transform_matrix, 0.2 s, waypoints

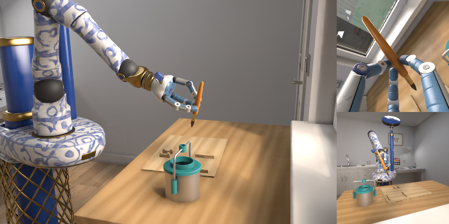R 602 191 246, 87 33 -36, -30 -21 -93, 15, tips 0 -11 146, 21 12 150, -9 7 146. Base. Camera 1257 -633 496, -66 71 -26, 73 68 -2
matrix: 0.379 -0.302 0.874 0.602 -0.921 -0.211 0.327 0.191 0.086 -0.929 -0.359 0.246; gripper: 0.015; thumb: 0.000 -0.011 0.146; index: 0.021 0.012 0.150; middle: -0.009 0.007 0.146
base: 0.000 0.000 0.000

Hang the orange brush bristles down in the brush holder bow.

matrix: 0.382 -0.080 0.921 0.621 -0.882 -0.327 0.338 0.170 0.274 -0.942 -0.195 0.263; gripper: 0.001; index: 0.015 0.009 0.148; middle: -0.008 0.008 0.146
